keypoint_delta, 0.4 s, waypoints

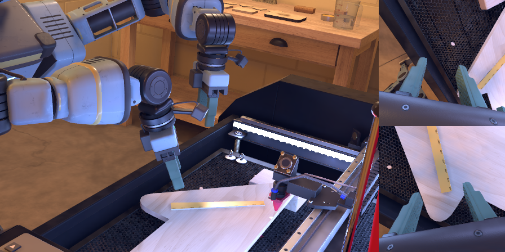R 19 511 974, 34 93 11, 12 8 -99, 62. L 78 453 1158, 0 100 -1, 33 -1 -95, 45. Camera 1386, 3 38 92, 100 -9 0

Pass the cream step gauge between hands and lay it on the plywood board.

R494459498500501500500501500 L500500500500500500500500500
